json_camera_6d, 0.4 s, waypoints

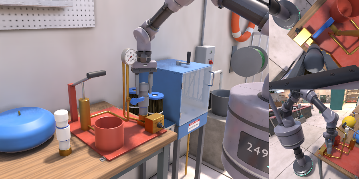R 43 7 1043, 0 95 31, -98 6 -17, 49. Camera 499, 0 -95 -30
{"arm": {"position": [0.043, 0.007, 1.043], "rotation": [0.184, 0.300, -0.936, -0.983, 0.061, -0.174], "gripper": 0.049}}

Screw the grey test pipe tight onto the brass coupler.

{"arm": {"position": [0.043, 0.009, 1.043], "rotation": [0.184, 0.300, -0.936, -0.983, 0.061, -0.174], "gripper": 0.061}}
